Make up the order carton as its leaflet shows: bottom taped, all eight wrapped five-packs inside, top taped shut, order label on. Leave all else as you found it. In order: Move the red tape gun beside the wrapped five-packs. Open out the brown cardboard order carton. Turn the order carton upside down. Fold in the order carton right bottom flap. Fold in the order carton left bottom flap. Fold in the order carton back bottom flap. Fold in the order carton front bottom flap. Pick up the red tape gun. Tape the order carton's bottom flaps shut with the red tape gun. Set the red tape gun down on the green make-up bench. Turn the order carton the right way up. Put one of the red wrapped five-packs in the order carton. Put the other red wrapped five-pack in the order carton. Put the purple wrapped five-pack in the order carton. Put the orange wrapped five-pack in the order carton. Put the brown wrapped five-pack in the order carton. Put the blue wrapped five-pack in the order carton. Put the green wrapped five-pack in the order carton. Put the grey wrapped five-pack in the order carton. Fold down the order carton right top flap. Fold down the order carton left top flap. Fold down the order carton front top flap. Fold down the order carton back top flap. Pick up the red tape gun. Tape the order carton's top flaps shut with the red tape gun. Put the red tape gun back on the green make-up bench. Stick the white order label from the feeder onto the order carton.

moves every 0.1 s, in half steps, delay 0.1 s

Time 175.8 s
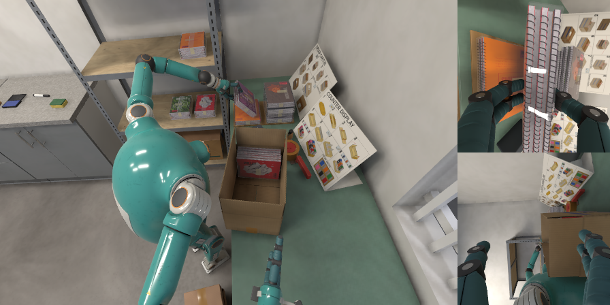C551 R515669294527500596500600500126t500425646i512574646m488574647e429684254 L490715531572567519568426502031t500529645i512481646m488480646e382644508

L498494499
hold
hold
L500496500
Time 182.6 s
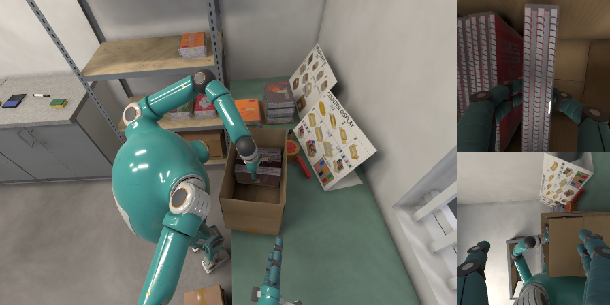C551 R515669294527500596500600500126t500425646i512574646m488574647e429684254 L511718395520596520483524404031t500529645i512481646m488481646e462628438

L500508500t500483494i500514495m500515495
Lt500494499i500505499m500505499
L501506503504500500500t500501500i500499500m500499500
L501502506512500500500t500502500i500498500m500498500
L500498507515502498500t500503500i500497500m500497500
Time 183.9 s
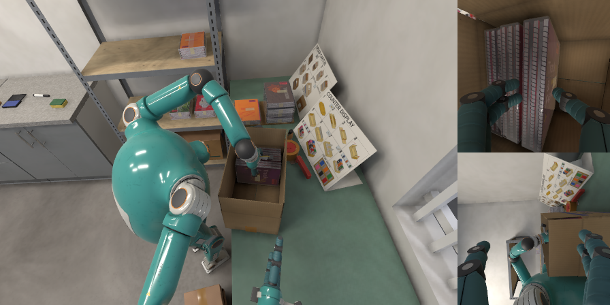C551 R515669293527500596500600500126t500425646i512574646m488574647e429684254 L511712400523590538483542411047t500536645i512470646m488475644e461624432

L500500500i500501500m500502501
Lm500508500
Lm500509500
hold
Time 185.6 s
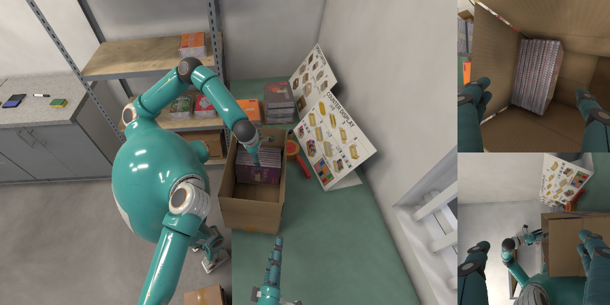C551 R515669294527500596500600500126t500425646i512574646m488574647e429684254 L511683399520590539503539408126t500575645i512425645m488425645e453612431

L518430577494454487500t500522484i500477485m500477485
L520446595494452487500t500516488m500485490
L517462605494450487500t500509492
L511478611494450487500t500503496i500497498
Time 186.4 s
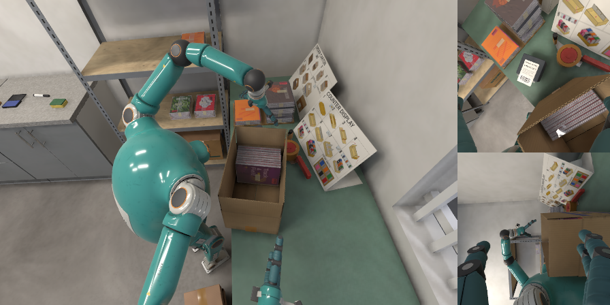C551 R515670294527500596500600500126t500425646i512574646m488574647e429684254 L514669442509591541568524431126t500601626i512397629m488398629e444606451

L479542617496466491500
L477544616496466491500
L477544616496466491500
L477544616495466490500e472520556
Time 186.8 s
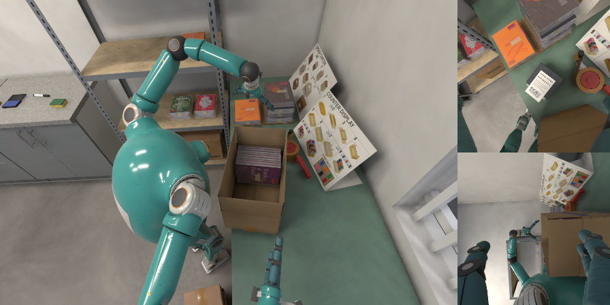C551 R515669294527500596500600500126t500425646i512574646m488574647e429684254 L509679468506592540585516450126t500601626i512397629m488398629e438609467

L479544617495466490500e470524555
L479544617496466491500e473528551
L482552616495468492500e480534547
L487554612495472492500
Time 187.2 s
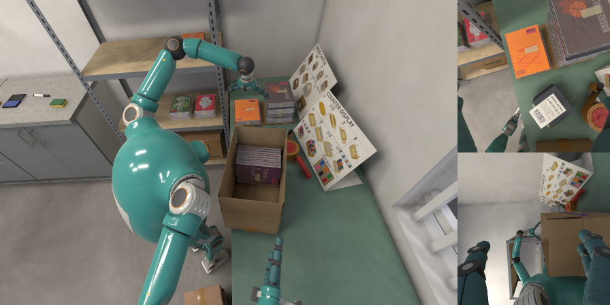C551 R515669294527500596500600500126t500425646i512574646m488574647e429684254 L503689493502593537596509473126t500601626i512397629m488398629e431614480

L490562610497476493500
L495566606498480492500
L497570602499482494500
L500572602499482494500
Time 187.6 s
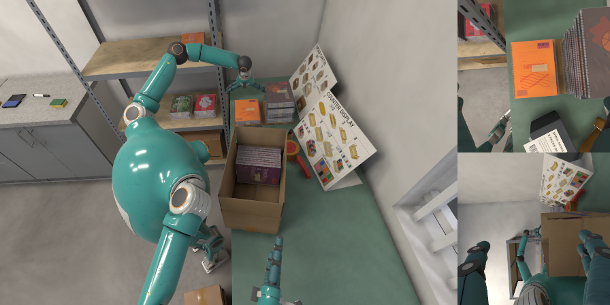C551 R515669294527500596500600500126t500425646i512574646m488574647e429684254 L501703517500594535599503490126t500601626i512397629m488398629e430624488

L501562585499484494500
L499544561500490496500
L500524533499494497500
hold
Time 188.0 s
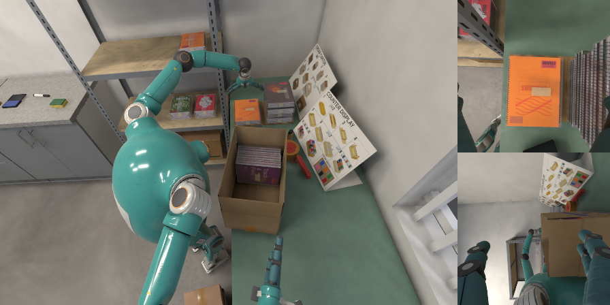C551 R515669294527500596500600500126t500425646i512574646m488574647e429684254 L501715534499594534600500501126t500601626i512397629m488398629e433638493

hold
hold
hold
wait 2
L502500501
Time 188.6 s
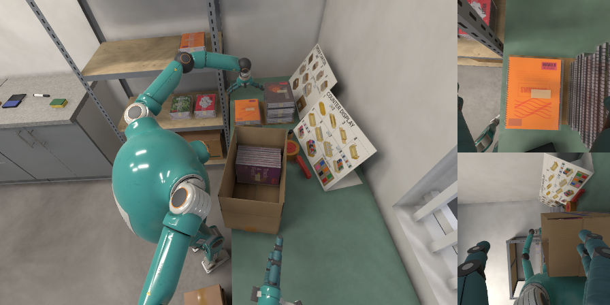C551 R515669294527500596500600500126t500425646i512574646m488574647e429684254 L501715534500594534600500501126t500601626i512397629m488398629e433638493

hold
hold
hold
L500538500
L501578498
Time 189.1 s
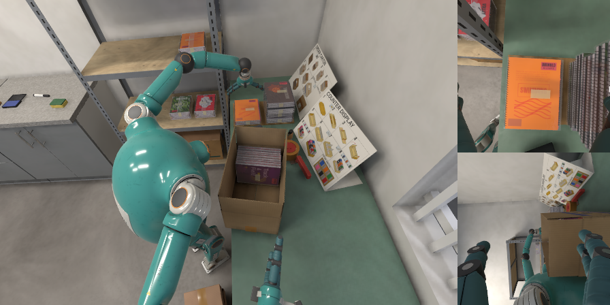C551 R515669294527500596500600500126t500425646i512574646m488574647e429684254 L501716534500594534600500501126t500601626i512397629m488398629e433638493

L499598497
L502592497
L499588497e519546496
L499584497
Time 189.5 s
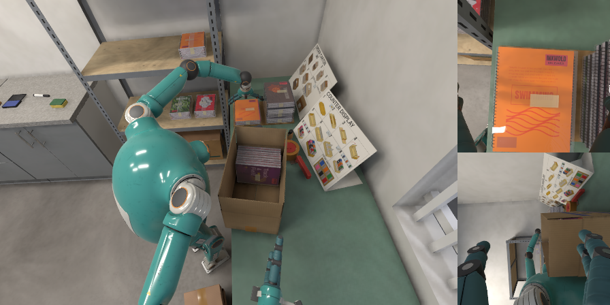C551 R515669294527500596500600500126t500425646i512574646m488574647e429684254 L501736533499594534600500501126t500601626i512397629m488398629e436648494

L501570498
L498556499
L496530500
L488510500
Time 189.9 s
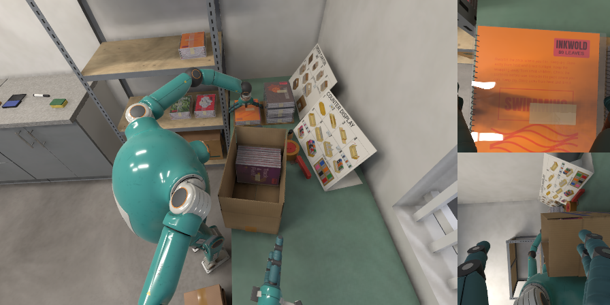C551 R515669294527500596500600500126t500425646i512574646m488574647e429684254 L501750533499594534600500501126t500601626i512397629m488398629e439657492

L471500498
L452500498
L440500498t500501500
L440500498
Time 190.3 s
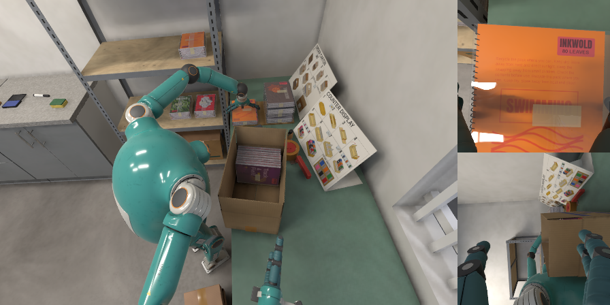C551 R515670294527500596500600500126t500425646i512574646m488574647e429684254 L494750532500594534600500501126t500602626i512397629m488398629e435654495

L441500496
L446500497e455484523
L466500498e468496518
Lt500499501e487502506
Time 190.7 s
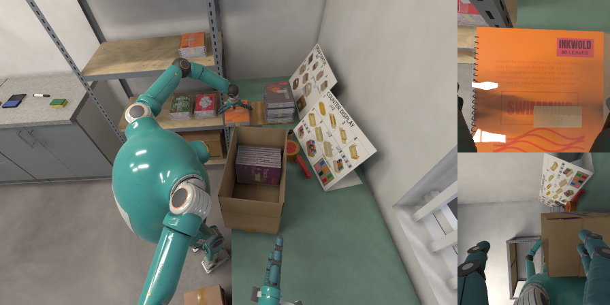C551 R515670294527500596500600500126t500425646i512574646m488574647e429684254 L482750531500594534600500501126t500603625i512397629m488398629e426649500

Lt500498501
hold
L497498501501500498500i500505503m500505503
L493480503499496490500i500514508m500513508
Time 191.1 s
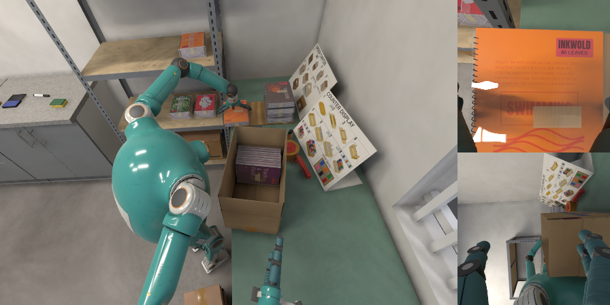C551 R515670294527500596500600500126t500425646i512574646m488574647e429684254 L482750531500594534600500501126t500602625i512398629m488398629e424649501

L490464505497494479500m500513508
L487460501496496472500i500512507m500512508
L485468493498500470500i500511508m500511507
L483478485496500469500t500501500i500511508m500512508
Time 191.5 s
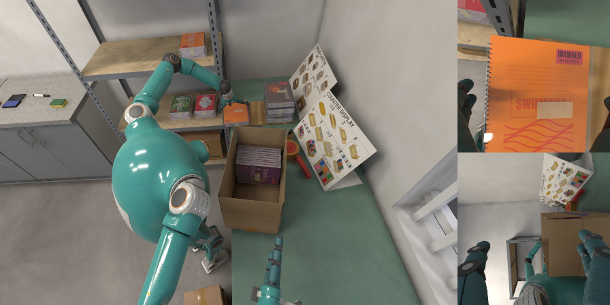C551 R515669294527500596500600500126t500425646i512574646m488574647e429684254 L479743532514594532599484504126t500601626i512412637m488412638e415644504

L482484479494502468500i500511507m500512508e420494518
L478490479497502467500i500513506m500511506e415510520
L477494481497502467500i500513503m500512503e418518515
L480496487496502469500i500511502m500513501
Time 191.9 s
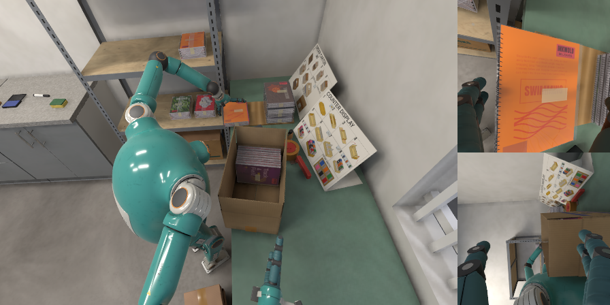C551 R515670294527500596500600500126t500425646i512574646m488574647e429684254 L476741527536588530592461504126t500603626i512425646m488425646e398642507

L481500493494504472500i500513500m500512500
L479510496493506477500i500512500m500511500
L479510499493506477500i500511500m500512500
L480516502493504477500t500497502i500501500m500501500
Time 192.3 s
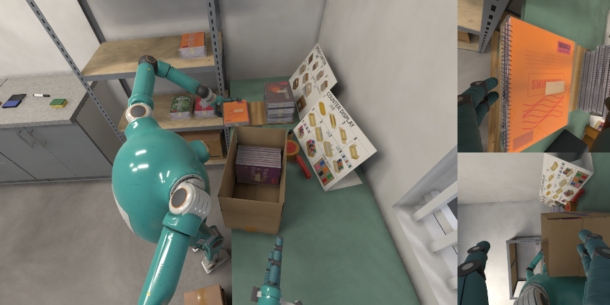C551 R515670294527500596500600500126t500425646i512574646m488574647e429684254 L472741525554581525583444503126t500602626i512441647m488440647e384646509

L483520501494504480500t500489508i500506501m500507501
L486520500496504483500t500493506i500505500m500504500
L490518501500502486500t500491508i500504500m500504500
L493516500500502488500t500491507i500502499m500502499
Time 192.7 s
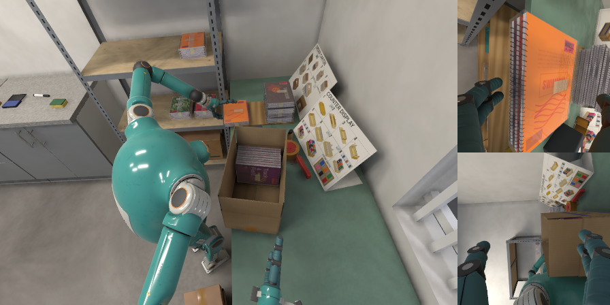C551 R515669294527500596500600500126t500425646i512574646m488574647e429684254 L469744525565573520574433503126t500595632i512447647m488447647e374653509

L493514500499500490500t500484511
L494514501501500491500t500478511
L494514501500500493500t500474508
L497514501500500493500t500479503
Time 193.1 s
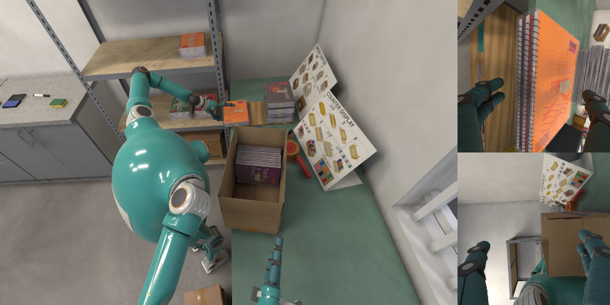C551 R515669294527500596500600500126t500425646i512574646m488574647e429684254 L467748525570568520569428503112t500577644i512448646m488448646e369660509

L499512502t500485500
Lt500489499
L501502498501500498500t500494502i500507501m500507501
Lt500484502i500515500m500515500
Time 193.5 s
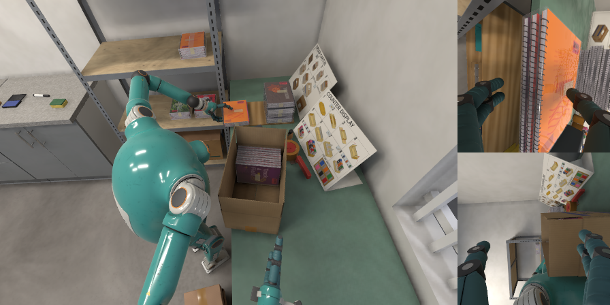C551 R515669294527500596500600500126t500425646i512574646m488574647e429684254 L467749525572566520567426503091t500556645i512448646m488448646e367665508

Lt500498500i500500501m500500501
L500500500t500500499i500495500m500495500
hold
hold
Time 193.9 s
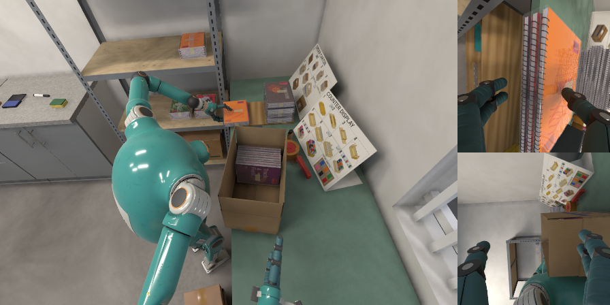C551 R515669294527500596500600500126t500425646i512574646m488574647e429684254 L467750525572566520567426503084t500552646i512451647m488451647e366666508

hold
L519502500t500490500i500508500m500508500e512514503
L537504502t500487500i500511500m500511500e523524505
L541502502i500511500m500511500e527522505
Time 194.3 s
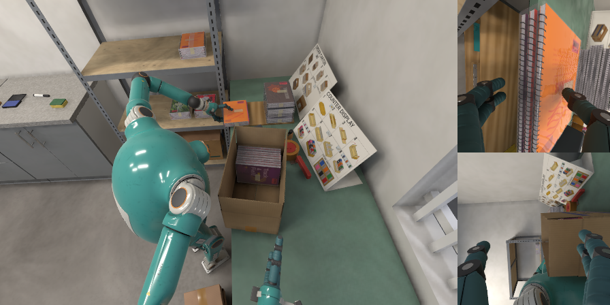C551 R515670294527500596500600500126t500425646i512574646m488574647e429684254 L470750525572566520567426503080t500549646i512452647m488452647e367667508

L534496502t500497500i500501500m500501500e521514504
L521486501m500497500e511502502
L507472500t500496500i500501500m500500499e497488501
L502456501t500493499i500504499m500504499
